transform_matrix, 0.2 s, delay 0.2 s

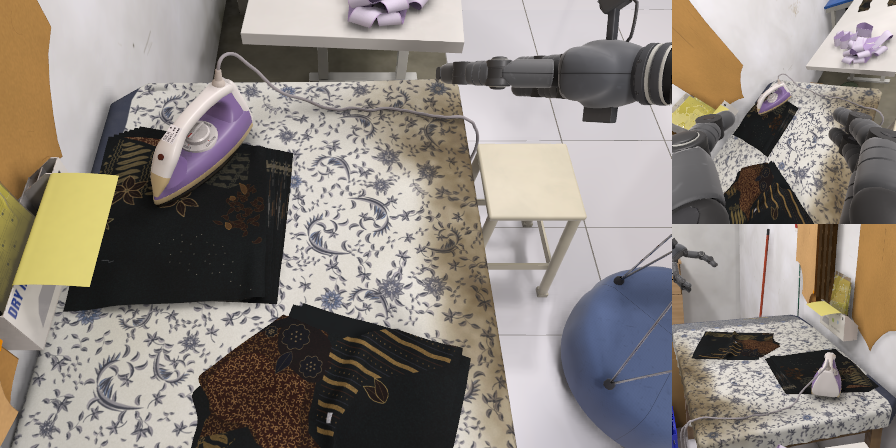R 755 35 453, 65 -56 -51, -76 -46 -46, 130, tips 0 -77 176, 15 75 178, -15 75 178. Camera 946 571 945, 1 -54 -84, -100 0 0
matrix: -0.019 -0.757 0.653 0.755 -0.689 -0.464 -0.557 0.035 0.724 -0.460 -0.513 0.453; gripper: 0.130; thumb: 0.000 -0.077 0.176; index: 0.015 0.075 0.178; middle: -0.015 0.075 0.178

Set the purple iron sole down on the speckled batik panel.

matrix: -0.053 -0.751 0.658 0.827 -0.804 -0.359 -0.474 -0.014 0.592 -0.555 -0.584 0.421; gripper: 0.102; thumb: 0.000 -0.067 0.177; index: 0.015 0.055 0.178; middle: -0.015 0.055 0.178
